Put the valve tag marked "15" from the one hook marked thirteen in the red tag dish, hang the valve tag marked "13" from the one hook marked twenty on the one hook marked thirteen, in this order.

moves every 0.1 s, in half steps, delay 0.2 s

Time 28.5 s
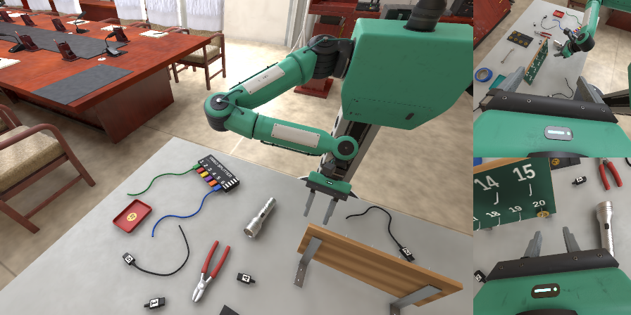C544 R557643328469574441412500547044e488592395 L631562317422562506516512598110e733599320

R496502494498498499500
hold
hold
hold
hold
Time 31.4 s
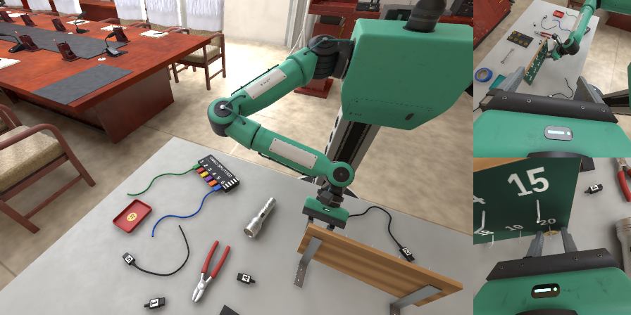C544 R552651313469571437410500544037e490594394 L631562317422562506516512598110e733599320

R501498503500500500496
hold
R499498502500500500496
hold
R501498504503500499500
R504498508506500496500
R505496510513500494500
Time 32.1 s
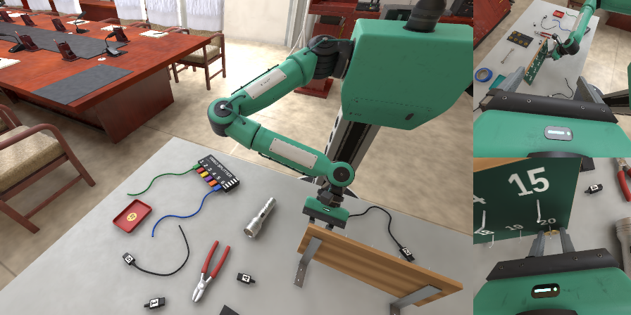C544 R552651313469571437410500544031e490594393 L631562317422562506516512598110e733599320

R504496512518500492500
R504494512519500490500
R506492513518500492500
R507488515515500495500e501482492
R507486517510500497500
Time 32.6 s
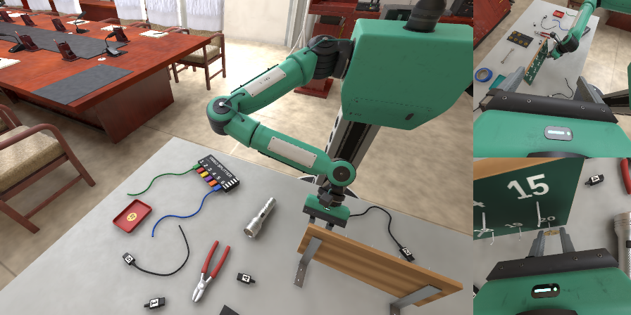C544 R553651315474580446410500544031e489592394 L631562317422562506516512598110e733599320

R512480519
R519472524498500499500
R535460515498500499500
R554452496503500499500
R571448479507500498500
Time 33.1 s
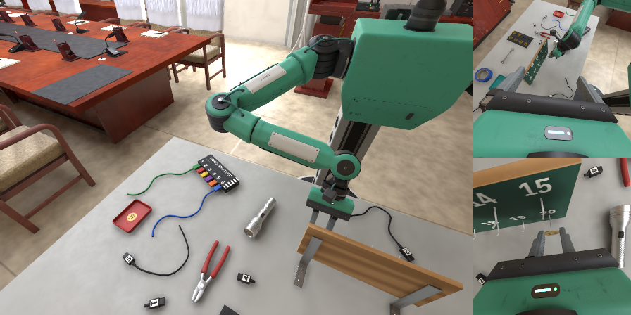C544 R556646320477585452410500544031e489589393 L631562317422562506516512598110e733599320

R577448470508500496500e555476424
R575448467508500496500e555474428
R568450469505500498500
R551464471505500498500
R525484471503500497500
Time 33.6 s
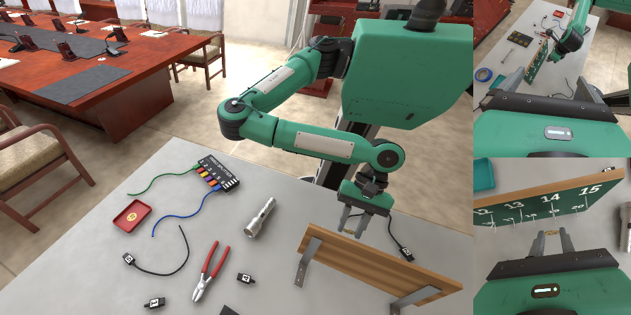C544 R574633314479587457410500544031e501584376 L631562317422562506516512598110e733599320

R507500475503500497500
R497504486
R496504494
hold
hold
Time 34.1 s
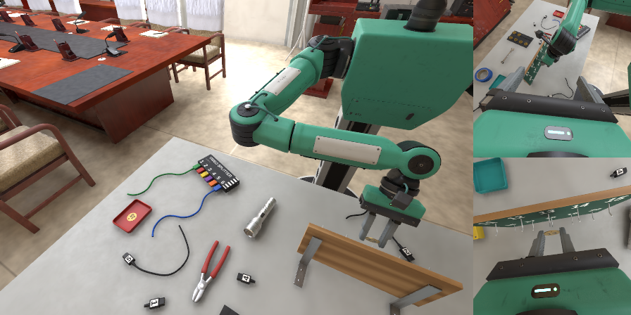C544 R581629307480590460410500544031e508583369 L631562317422562506516512598110e733599320

hold
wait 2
R498502499
R498506495
hold
R498502499
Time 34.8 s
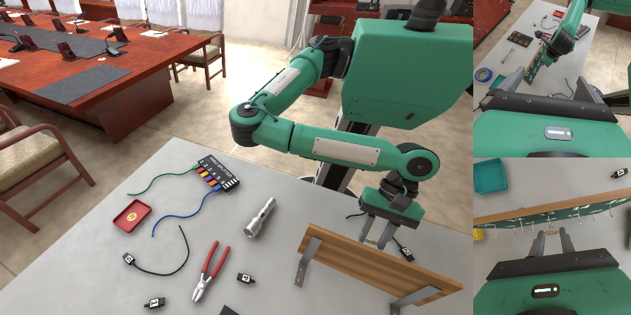C544 R580630306480589460410500544031e508583369 L631562317422562506516512598110e733599320

hold
hold
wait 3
R498502499
R495504496
R494506494496500501500
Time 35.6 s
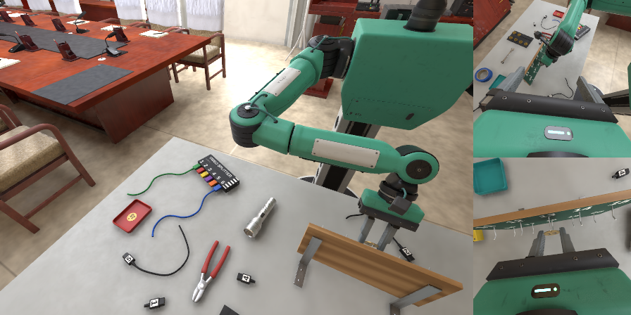C544 R580631305480589460410500544031e508583369 L631562317422562506516512598110e733599320

R494506492490500503500
R494504492482500508500
R495502490476500513500
R495500490474500514500
R494498492474500512500
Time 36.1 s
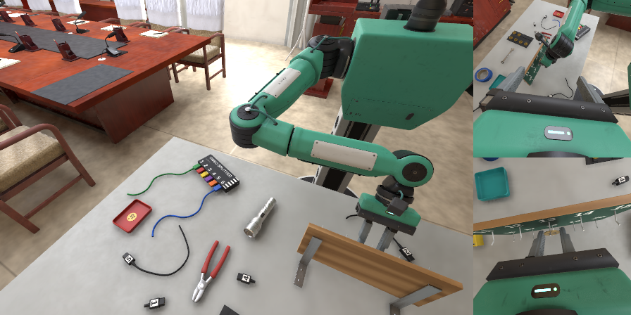C544 R579633303476584452410500544031e508584369 L631562317422562506516512598110e733599320

R495498496480500508500
R496500499
R497500501497500501500
R499498502
hold
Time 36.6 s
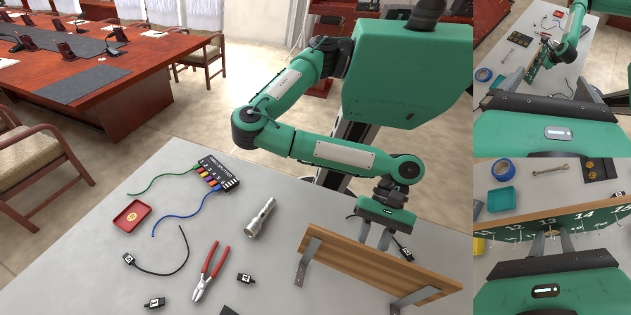C544 R578633301470574439410500544031e508586369 L631562317422562506516512598110e733599320

hold
R499498502500500500519
hold
hold
hold
R500498506
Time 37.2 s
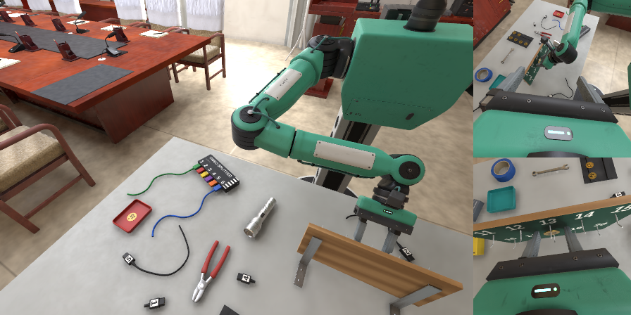C544 R578633301470573439410500544050e508586369 L631562317422562506516512598110e733599320

R507494517
R513490530
R516484538
R519478543503500499500e504492495
R522466550505500498500e506472489
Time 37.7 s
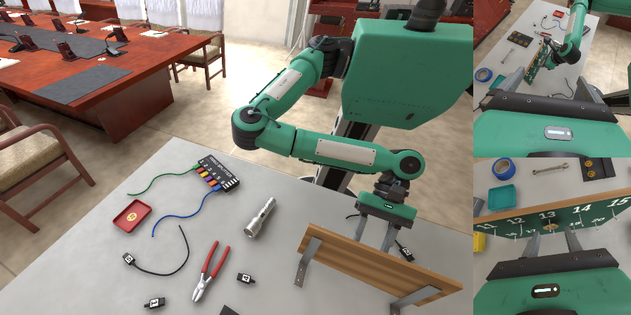C544 R580632305470573439410500544050e509586369 L631562317422562506516512598110e733599320

R527452556506500496500e508446484
R528448559508500496500e507422481
R525448556508500496500e512424483
R518458545507500498500e510442489
R514470533507500498500e509450493 Le502500501
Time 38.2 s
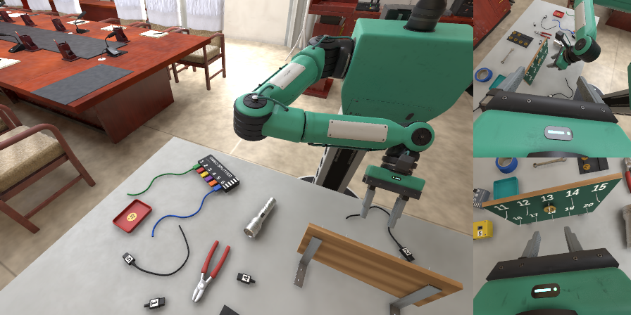C544 R587621318473577442410501544050e510575366 L631562317422562506516512598110e733599320

R507484517e503466497
R502494507
hold
hold
hold
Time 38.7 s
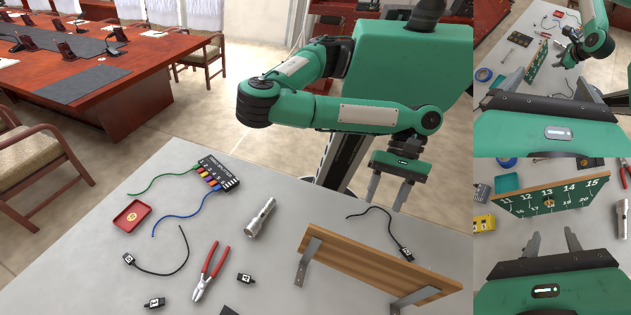C544 R589616324473579445410500544050e512564364 L631562317422562506516512598110e733599320

hold
hold
hold
hold
hold
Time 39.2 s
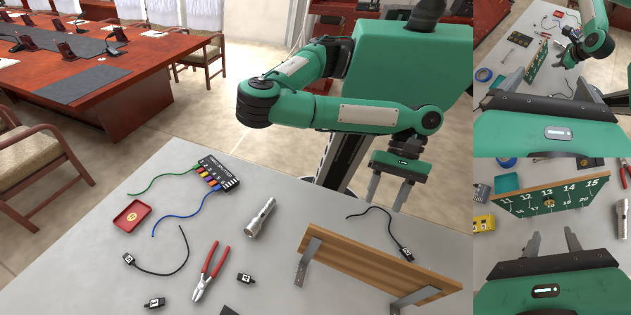C544 R589616324473579445410500544050e512564364 L631562317422562506516512598110e733599320

hold
hold
hold
hold
hold
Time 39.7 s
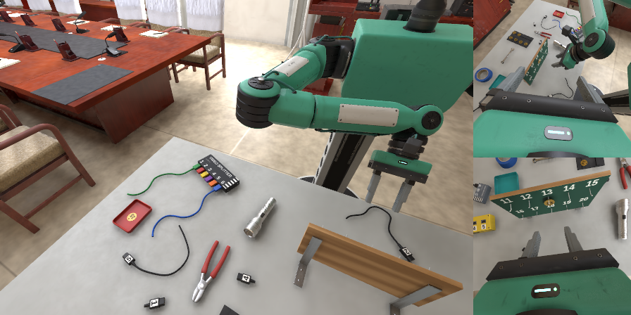C544 R589616324473579445410500544050e512564364 L631562317422562506516512598110e733599320

done
